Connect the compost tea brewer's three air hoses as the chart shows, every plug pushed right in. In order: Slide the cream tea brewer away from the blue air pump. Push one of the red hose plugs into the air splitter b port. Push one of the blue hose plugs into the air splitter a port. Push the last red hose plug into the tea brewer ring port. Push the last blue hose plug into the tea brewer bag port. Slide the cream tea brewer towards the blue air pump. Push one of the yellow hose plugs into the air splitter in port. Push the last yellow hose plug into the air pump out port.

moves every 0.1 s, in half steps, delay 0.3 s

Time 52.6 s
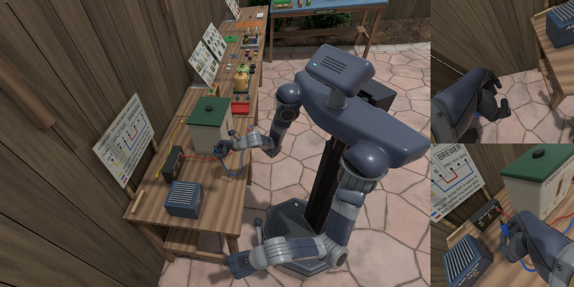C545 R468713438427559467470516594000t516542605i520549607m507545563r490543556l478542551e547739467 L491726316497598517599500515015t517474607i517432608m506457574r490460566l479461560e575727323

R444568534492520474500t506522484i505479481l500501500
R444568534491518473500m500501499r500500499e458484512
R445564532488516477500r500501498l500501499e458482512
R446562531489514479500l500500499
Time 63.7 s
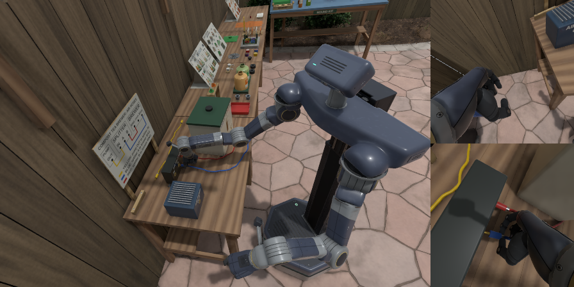C545 R420758461472590466528541587000t516536606i523555609m506545562r490543556l478542551e503713468 L491726316497598517599500515015t517474607i517432608m506457574r490460566l479461560e575727323

R478490501t507522486i505478483
R479492499t506523485i505477482
R478492498
R477492500
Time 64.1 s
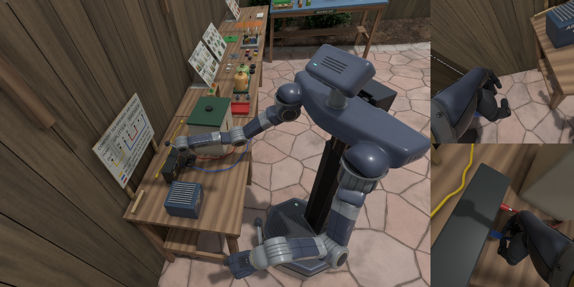C545 R418757461472590466528541587000t514537605i519555608m506545562r490543556l478542551e501711468 L491726316497598517599500515015t517474607i517432608m506457574r490460566l479461560e575727323

hold
R477494503
R476494504
R476492504
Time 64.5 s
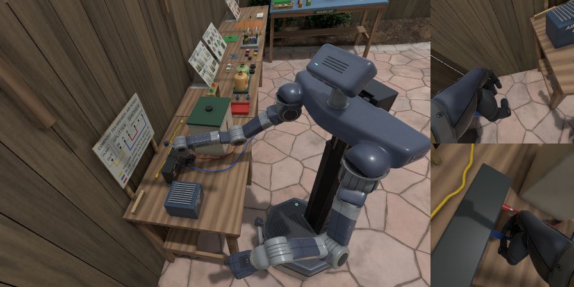C545 R417757461473590466529541587000t513538605i518556609m506545562r490543556l478542551e500708467 L491726316497598517599500515015t517474607i517432608m506457574r490460566l479461560e575727323

R476490504
R475490503
R474488501
R471488498
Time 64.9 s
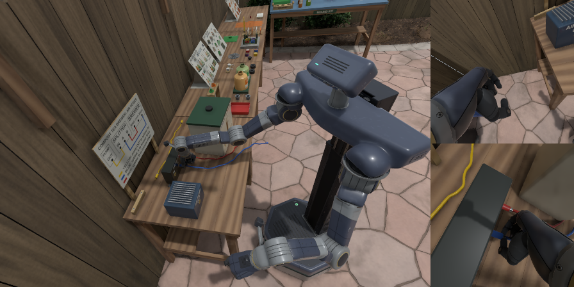C545 R417757461473590466529541587000t513538605i518556609m506545562r490543556l478542551e500708467 L491726316497598517599500515015t517474607i517432608m506457574r490460566l479461560e575727323

R468490499
R469490500
R471492501
R480494502
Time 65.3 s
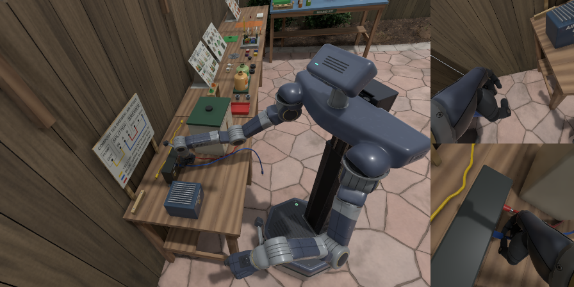C545 R417757461473590467529541586000t513538605i518557609m506545562r490543556l478542551e499708466 L491726316497598517599500515015t517474607i517432608m506457574r490460566l479461560e575727323

R489498503
R493500503
R496500502
R496500502
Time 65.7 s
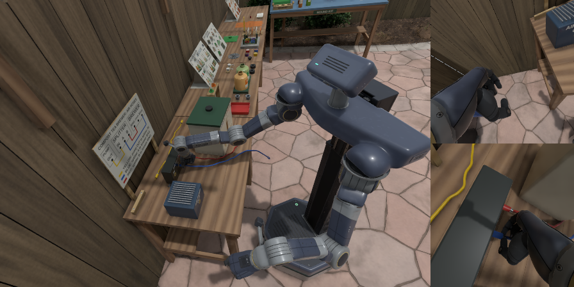C545 R417757461472590466529541586000t513538605i518556609m506545562r490543556l478542551e499708466 L491726316497598517599500515015t517474607i517432608m506457574r490460566l479461560e575727323

hold
hold
hold
hold
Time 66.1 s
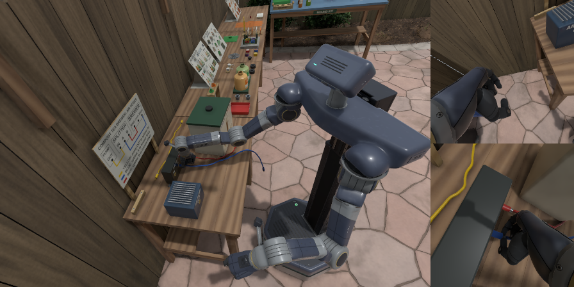C545 R417757461472590466528541587000t514538605i519556609m506545562r490543556l478542551e501710467 L491726316497598517599500515015t517474607i517432608m506457574r490460566l479461560e575727323

R495494501
R491488499
R487488499
R482486499
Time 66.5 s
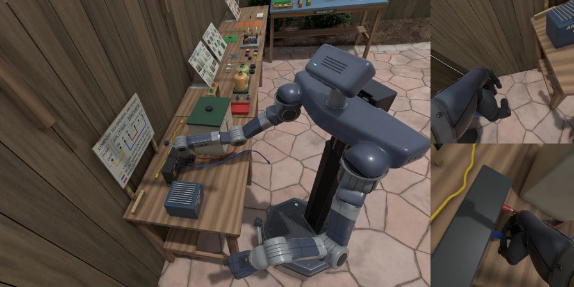C545 R417757461472590466528541587000t514538605i519556609m506545562r490543556l478542551e501710467 L491726316497598517599500515015t517474607i517432608m506457574r490460566l479461560e575727323

R478486498
R474486496
R479490496
R480490497
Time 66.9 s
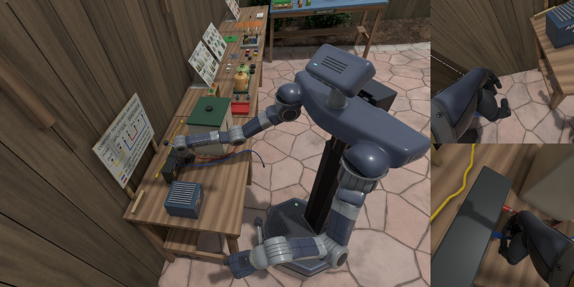C545 R417756461473590466529541587000t513538605i518557609m506545562r490543556l478542551e500708467 L491726316497598517599500515015t517474607i517432608m506457574r490460566l479461560e575727323

R481490500
R482490503
R481490505
R479488504
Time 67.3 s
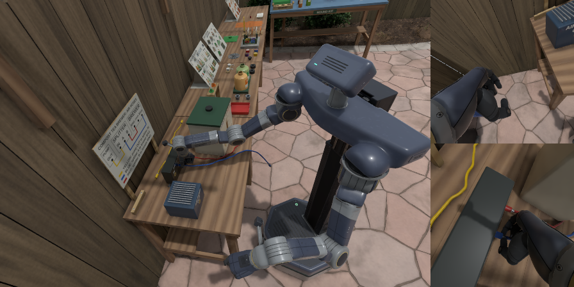C545 R416756461473590466529541586000t513538605i518557609m506545562r490543556l478542551e499707466 L491726316497598517599500515015t517474607i517432608m506457574r490460566l479461560e575727323

R478484501
R475484499
R473484498
R469484497
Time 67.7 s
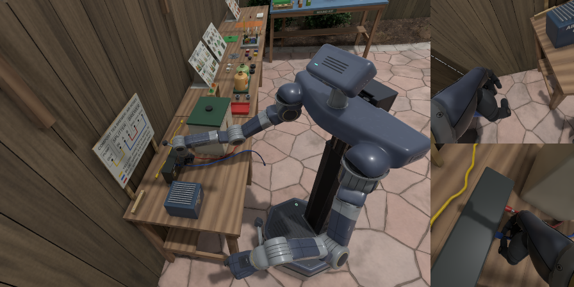C545 R416756461473590466529541586000t513538605i518557609m506545562r490543556l478542551e498707466 L491726316497598517599500515015t517474607i517432608m506457574r490460566l479461560e575727323

R468486499
R471486501
R480490502
R489492503t508521485i506474481
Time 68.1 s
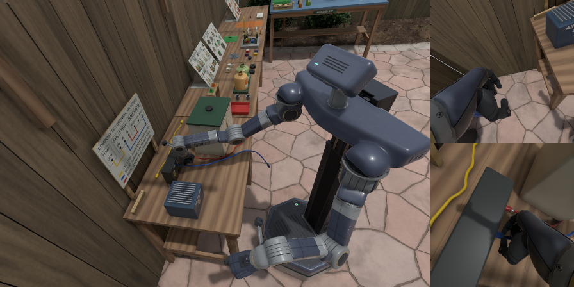C545 R416756461474591467530541586000t513539605i518558609m506545562r490543556l478542551e498705465 L491726316497598517599500515015t517474607i517432608m506457574r490460566l479461560e575727323

R495494504
R498496503
hold
hold
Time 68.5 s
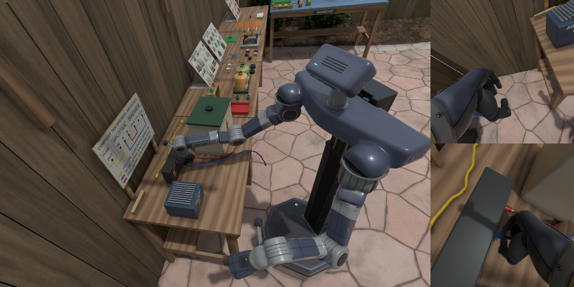C545 R416756461472590466529541586000t513539605i518557609m506545562r490543556l478542551e499707466 L491726316497598517599500515015t517474607i517432608m506457574r490460566l479461560e575727323

hold
hold
hold
hold
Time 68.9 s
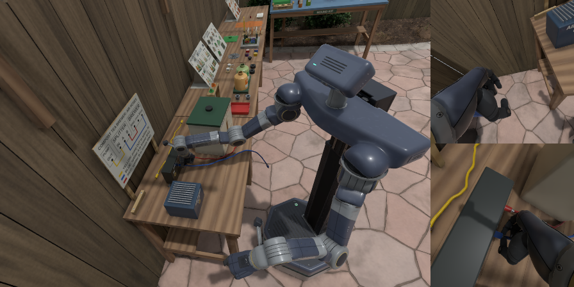C545 R416756461472590466528541587000t514539606i518557609m506545562r490543556l478542551e500709467 L491726316497598517599500515015t517474607i517432608m506457574r490460566l479461560e575727323

hold
hold
hold
hold
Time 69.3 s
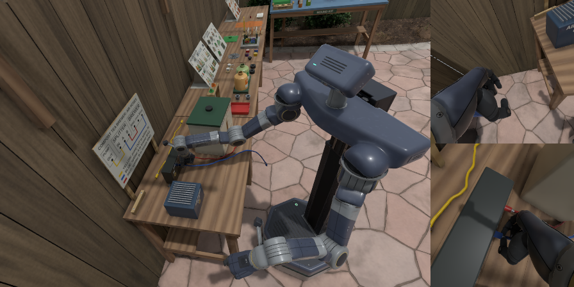C545 R416756461472590466528541587000t514539606i518557609m506545562r490543556l478542551e500709467 L491726316497598517599500515015t517474607i517432608m506457574r490460566l479461560e575727323

hold
hold
hold
hold
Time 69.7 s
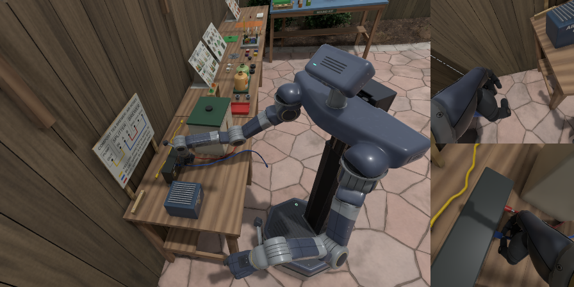C545 R416756461472590466528541587000t514539606i518557609m506545562r490543556l478542551e500709467 L491726316497598517599500515015t517474607i517432608m506457574r490460566l479461560e575727323

hold
hold
hold
hold
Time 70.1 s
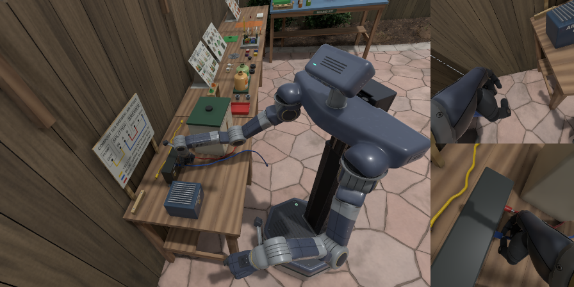C545 R416756461472590466528541587000t514539606i518557609m506545562r490543556l478542551e500709467 L491726316497598517599500515015t517474607i517432608m506457574r490460566l479461560e575727323

hold
hold
hold
hold
